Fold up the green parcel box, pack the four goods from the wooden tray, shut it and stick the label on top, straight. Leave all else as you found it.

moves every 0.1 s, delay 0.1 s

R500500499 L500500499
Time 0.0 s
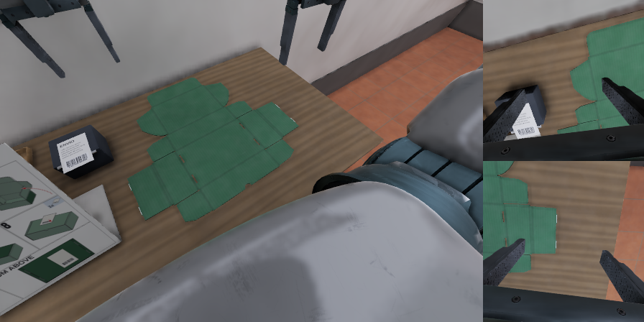C560 R546577380500600500587500549128e613490333 L399577366500600500587500549128e379521285 E471560

E510498
E535495
E570489
E600485
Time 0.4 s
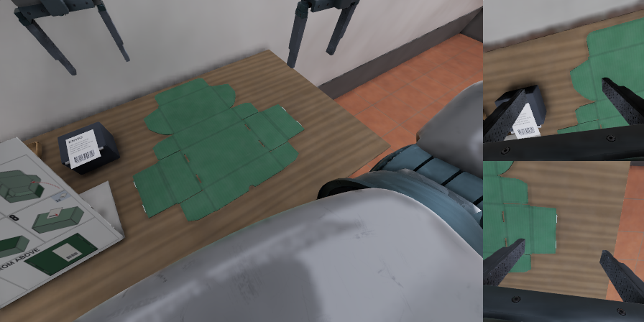C559 R556577377500600500590500543128e620490324 L409577373500600500590500543128e383521293 E475560

E616482
E612483
E589486
hold
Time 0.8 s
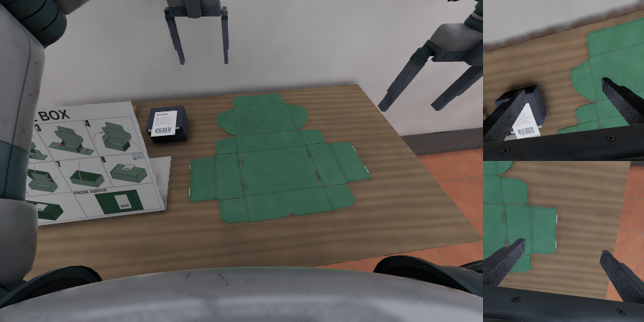C555 R615578337500600500600500498128e649491262 L481578399500600500600500498128e422522339 E501556

hold
hold
hold
hold
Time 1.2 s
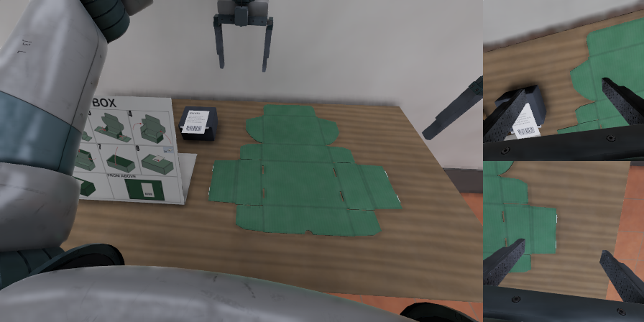C554 R628578321500600500599500485128e651491242 L503579400500600500599500485128e437523348 E509554

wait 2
R499498499 L499499499
R499494499e500495501 L499495499e500495500
R499487499e500487501 L499487499e500488500
R499479499e500479501 L499478499e500479500
R499472499e499473501 L499471499e501474500
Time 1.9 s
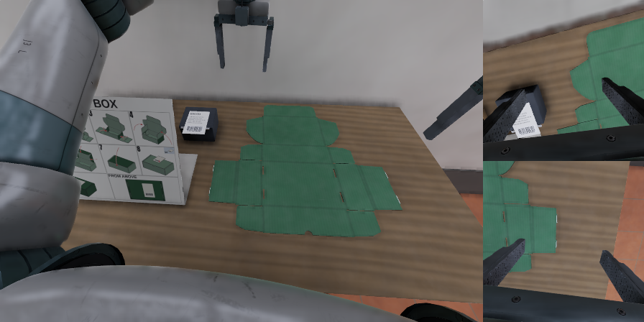C554 R628578321500600500599500485128e651491241 L503578400500600500599500485128e437523348 E509554

R499468499e499471500 L499468499e502471500
R499467499e499471500 L499468499e502471500
R499469499e499472500 L500470499e501472500
R499472499e499473501 L500472499e501474500
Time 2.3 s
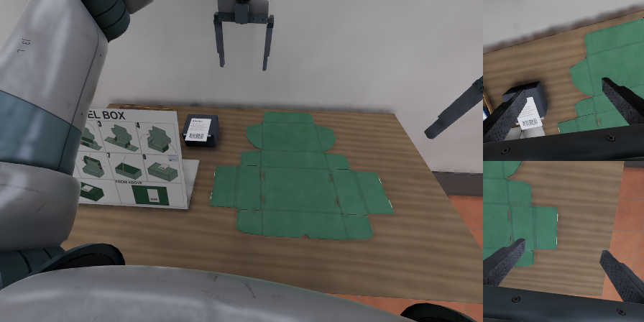C554 R628577321500600500599500485128e651490241 L503577400500600500599500485128e437521348 E509554

R499475499e500474501 L499474499e501475500
R500475499e500474501 L499474499e500475500
R500474499e500474501 L499474499e500474500
R499474499e500474501 L499474499e501474500
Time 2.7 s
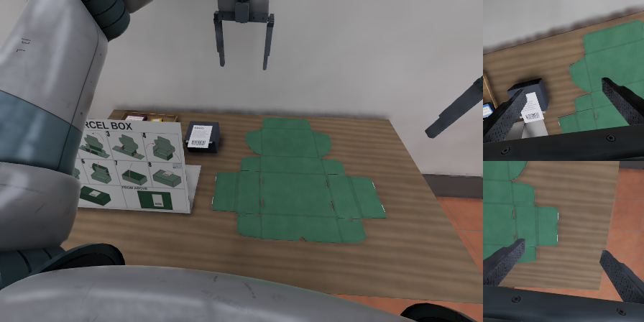C554 R628577321500600500599500485128e651491241 L503577400500600500599500485128e437522348 E509554

R499477499e500475502 L499478499e500476500
R499484499e501480503 L499484499e499482501
Le500490501
R499498499
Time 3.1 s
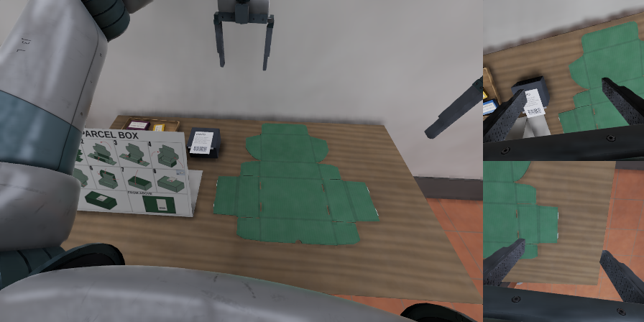C554 R628577321500600500599500485128e651491242 L503578400500600500599500485128e437522348 E509554

hold
hold
hold
B498499500
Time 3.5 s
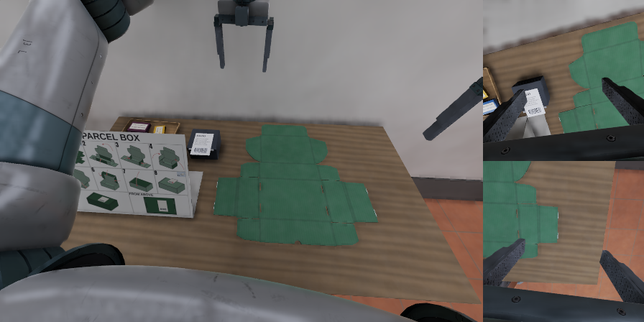C554 R628578321500600500599500485128e651492242 L503578400500600500599500485128e437523348 E509554

B492493500
B482485500
B471476500
B461469500
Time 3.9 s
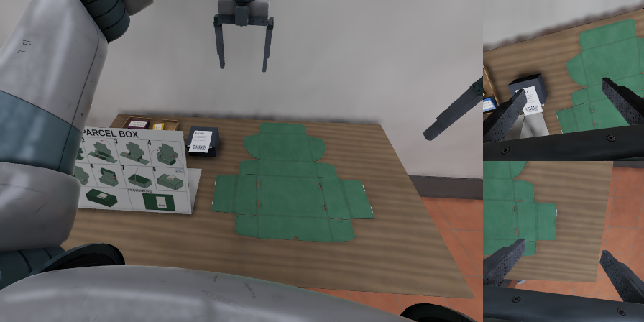C554 R628578320500600499599500485128e651491242 L504579399500600499599500485128e436523349 E509554

B455463500
B451461500
B451460500
B452461500
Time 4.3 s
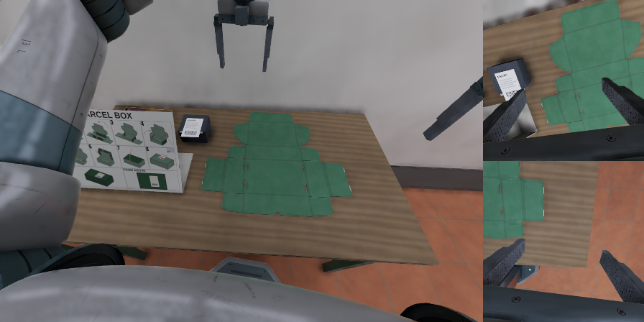C554 R628578321500600500599500485128e651492242 L503578400500600500599500485128e437523348 E509554

B457465500
B464471500
B473478499
B483486499
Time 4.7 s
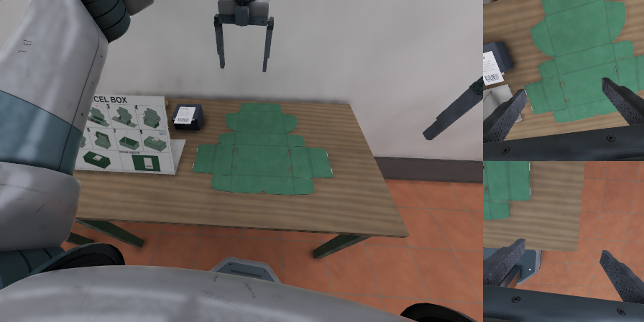C554 R628578321500600500599500485128e650492244 L503578400500600500599500485128e435523351 E509554

hold
hold
hold
hold
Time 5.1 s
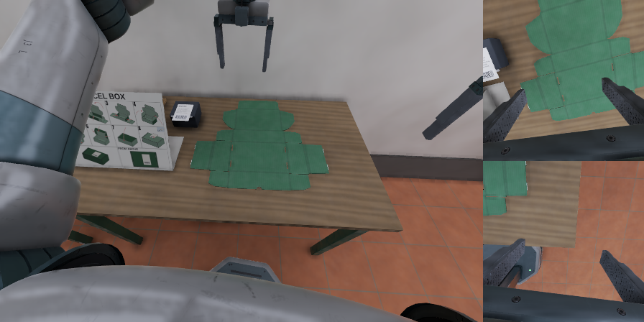C554 R628578321500600500599500485128e651491241 L503579400500600500599500485128e437523348 E509554

hold
hold
hold
hold
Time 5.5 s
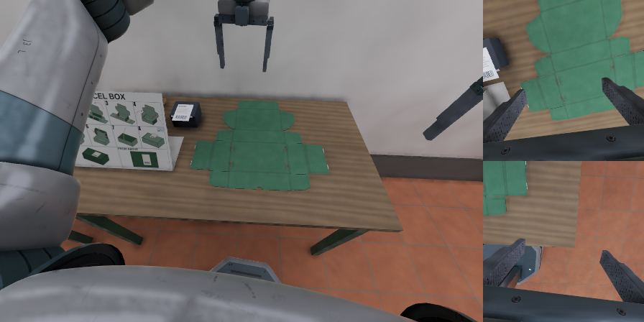C554 R628578321500600500599500485128e651492242 L503578400500600500599500485128e437523349 E509554

hold
R500499498
R502499498501501500500
R506500498501502501500
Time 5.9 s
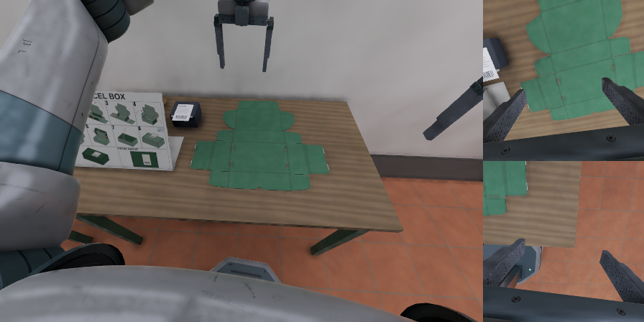C554 R628578321500600500599500485128e651491242 L503578400500600500599500485128e437523348 E509554

R509500498502503501500
R513500497503504501500
R516500496503504501500
R518501495504505502500e508511484
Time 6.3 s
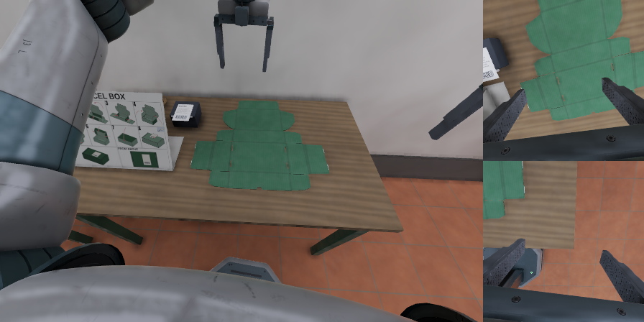C554 R631578320499600503598502481128e653494239 L503578400500600500599500485128e437523348 E509554

R521501495504506503500
R523503495505507503500
R525505494505508503500
R526507494505508503500e512523478
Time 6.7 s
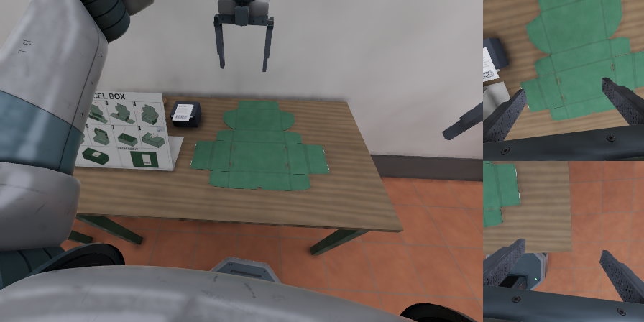C554 R640579319495599509596507473128e658501230 L503578400500600500599500485128e437523348 E509554

R527510493505508504500e512526478
R527513494506508505500e513530478
R526516495506508506500
R524520496506508506500
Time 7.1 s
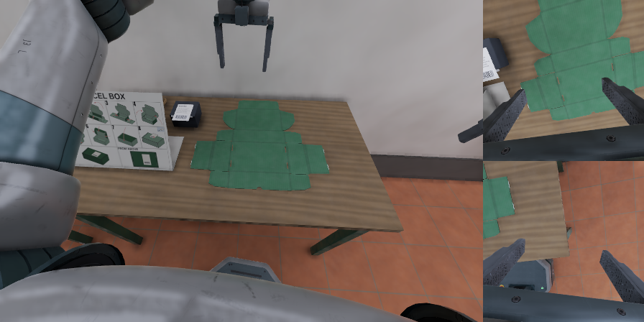C554 R649583317491598515593514466128e661508223 L503578400500600500599500485128e437523348 E509554

R521524497505508507500
R518527500505508507500
R514531503505507508500e510548489
R510534506505506508500e510555495
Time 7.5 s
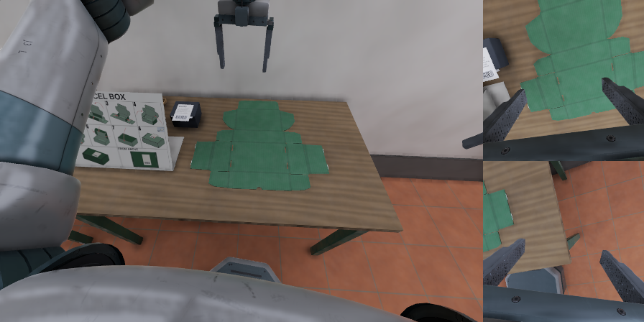C554 R656591317484596523587525458128e666523217 L503579400500600500599500485128e437523348 E509554

R504537510505504508500e509559501
R499538516505503508500e507557506
R491540522505502508500e504557513
R485540527504501509500e502559519
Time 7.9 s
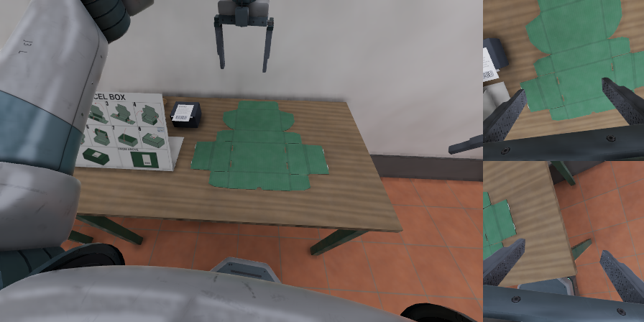C554 R658604322475592530582537456128e669542216 L503579400500600500599500485128e437523349 E509554

R478539532504500508500e500556527
R471536538504498508500e497553533
R464534543504496506500e494550540
R458530547504495506500e491546546
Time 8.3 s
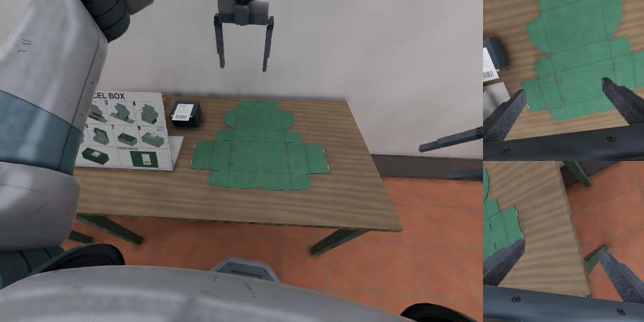C554 R649619335464587534578548459128e668566228 L503578400500600500599500485128e437523348 E509554

R452526551504493505500e488541552
R447520554504492503500e486534556
R442515555504491502500e483527560
R438509555504490500500e481519562
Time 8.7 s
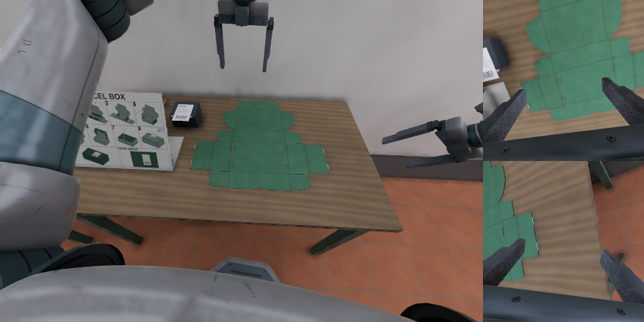C554 R631627353456584533579553469128e664579246 L503578400500600500599500485128e437523348 E509554

R436504555504489499500e478513564
R434498554504489498500e475508565
R434493553505488496500e473501565
R433489550505488495500e471495564
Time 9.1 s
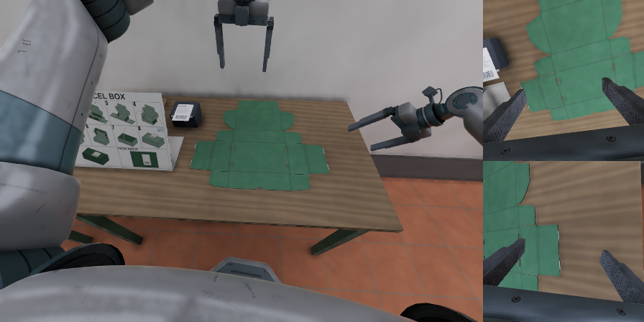C554 R609628373453583530583553482128e655582269 L503578400500600500599500485128e437523348 E509554

R434485546505488493500e469489562
R436483542504489492500e468483559
R440482537504489491500e467480555
R445483531503490490500e467476551
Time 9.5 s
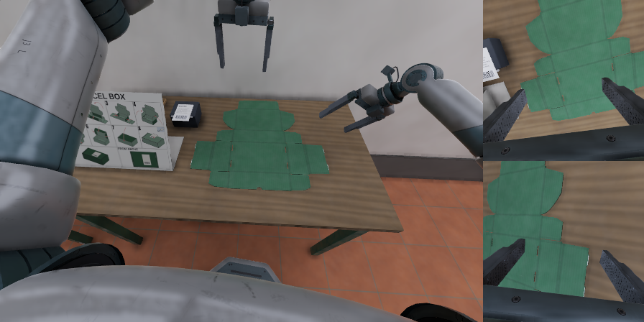C554 R587623388457586528589546497128e644577290 L503578400500600500599500485128e437523348 E509554

R450484525501491490500e468473545
R457487518499492489500e468470542
R465490512497494488500e469470537
R474494505495496487500e471470532
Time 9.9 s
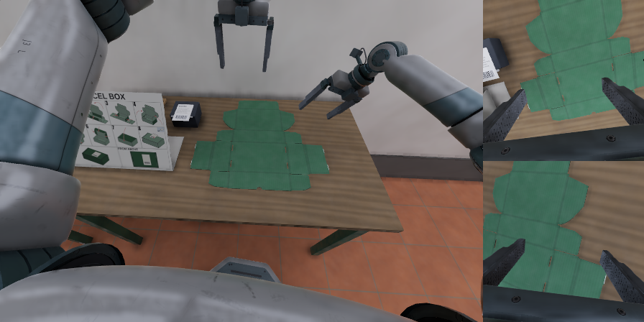C554 R571618395465591523594534506128e633567305 L503578400500600500599500485128e437523348 E509554

R483497500493498487500e474471526
R491499495492500487500e476471523
R498500492491501488500e480473517
R504501490491503488500e481475516
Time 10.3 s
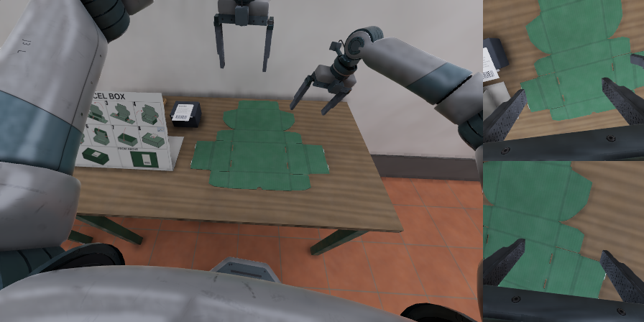C554 R567618395480597514598520505128e625557313 L503578400500600500599500485128e437523348 E509554

R508501490491503489500e484478512
R509500490492504490500e487480510
R510499491493504491500e488485508
R509498491494503492500e490487507 Le501499500
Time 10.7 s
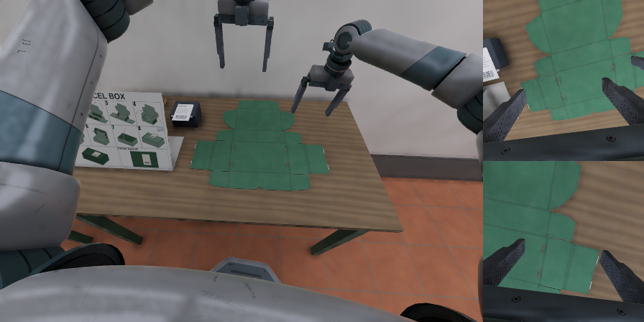C554 R570618392492600505600508499128e621550316 L503578400500600500599500485128e437523348 E509554

R508498492495503493500e491489505
R507498494497502495500e493492505
R505498496498502496500e495495503
Re496498503
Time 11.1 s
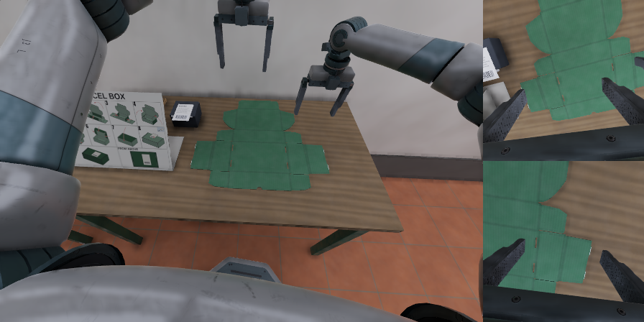C554 R572617390499600501600501496128e619546318 L503578400500600500599500485128e437522348 E509554

hold
hold
hold
hold
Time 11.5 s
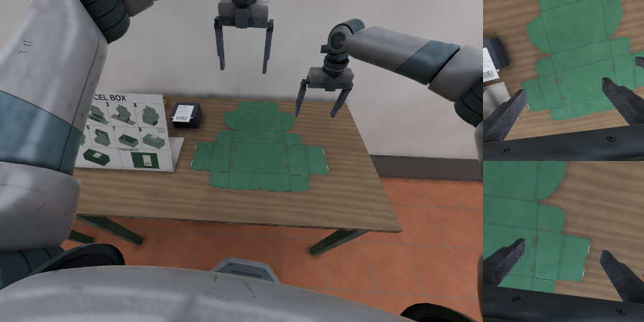C554 R573619390500600500600500495128e618548318 L503580400500600500599500485128e437523348 E509554

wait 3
R500499498
R500499497
hold
hold
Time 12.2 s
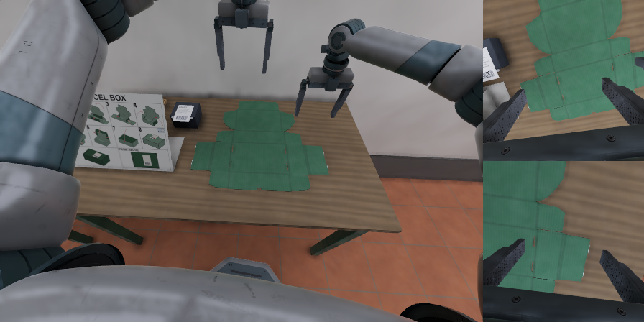C554 R573619389500600500600500495128e619547318 L503580400500600500599500485128e437523348 E509554

hold
R498504500 L497509499500500500497
R497508501500500500490 L493521499500499500490
R494517503 L487538499500498500500
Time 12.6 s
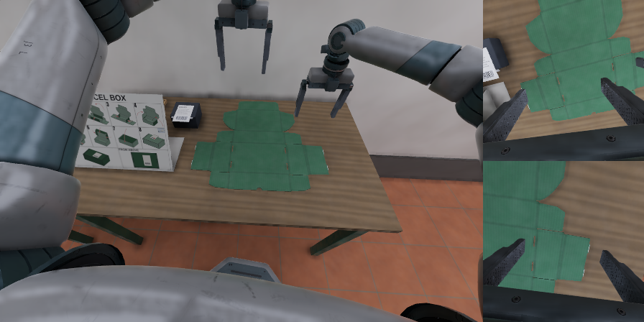C554 R572620390500600500600500495117e618548318 L503582400500600500599500485118e435525349 E509554

R492524505500500500491 L483551499500497500494
R489532506 L480560499e478531503
R489536507500500500490 L480563499500497500493e479532502
R488538508 L480564499500497500500e479531500
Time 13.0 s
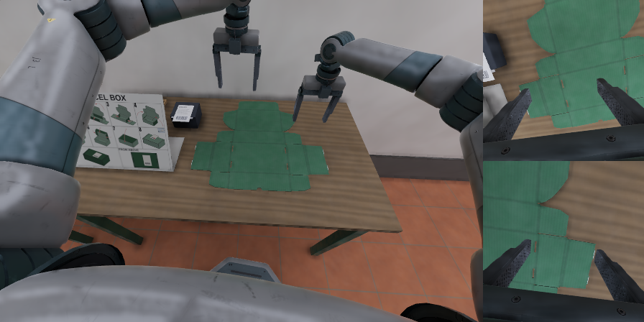C554 R569630392500600500600500496098e614554320 L497601400500600500599500488105e428534349 E509554

R487538508500500500492 L479564499500497499493
R488538508 L479564499500497499500
R489538507500500500496 L479564499500497500493
R491537505 L480564499501497500500
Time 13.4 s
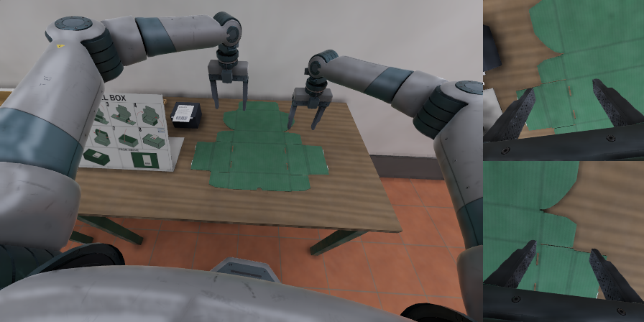C554 R566641394500600499600500496086e609560322 L490621400500600499600500491091e423543349 E509554

R493536503e485519504 L480564499501497500496e489534497
R495534502 L482563499e492533497
R498531501 L484560499500498500500e497532497
R499525500 L489555499e502530498
